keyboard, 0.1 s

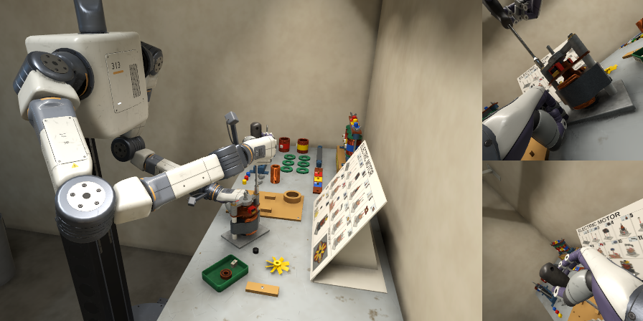R 45 324 923, -10 15 98, 99 -1 11, 25, tips 16 23 125, 24 63 126, 6 63 125, -10 43 56, -22 41 51. L 24 627 959, 59 77 -26, -70 64 30, 0, tips 21 -44 80, 17 -49 125, 6 -44 74, -10 -41 66, -22 -39 60. Base. Camera 644, 0 39 92, 100 1 0

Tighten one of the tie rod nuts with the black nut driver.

R> r1 e3 x15 middle 0 1 1
